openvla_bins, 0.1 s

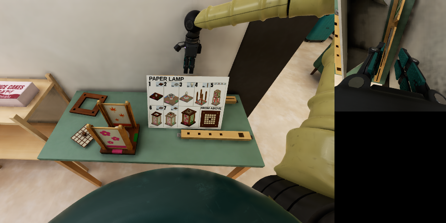R 117 -239 820, 0 62 78, 3 -78 62, 34. Base. Head -15 52. Camera 745, 0 -62 -78

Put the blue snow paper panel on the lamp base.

128 131 130 128 128 128 77 128 128 128 128 128
